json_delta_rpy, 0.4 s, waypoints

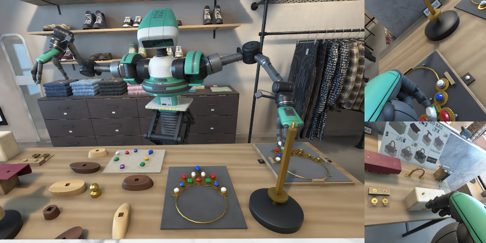R 448 -391 312, 0 0 -100, 94 -34 0, 96, tips 15 -12 123, 21 106 124, 4 106 125, -13 107 122, -28 104 102. L 353 629 67, 1 -2 -100, -97 -25 -1, 8, tips 16 -31 124, 16 -63 126, 7 -45 65, -10 -42 57, -22 -41 52. Base. Camera 1066 451 421, -88 -29 -38, -30 95 -3

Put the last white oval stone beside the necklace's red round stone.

{"right": {"position": {"x": 0.1, "y": 0.2, "z": 0.0}}, "left": {"position": {"x": -26.8, "y": 48.1, "z": -15.2}, "rotation": {"roll": 0.3, "pitch": 0.2, "yaw": -1.7}, "grip": 0.00, "thumb": {"thumb_x": 0.3, "thumb_y": -8.2, "thumb_z": -1.8}, "index": {"index_x": 0.5, "index_y": 8.3, "index_z": -2.6}, "middle": {"middle_x": 0.0, "middle_y": -0.1, "middle_z": 0.1}, "ring": {"ring_x": -0.3, "ring_y": 0.6, "ring_z": 0.5}, "little": {"little_x": 0.4, "little_y": 0.2, "little_z": 0.2}}}
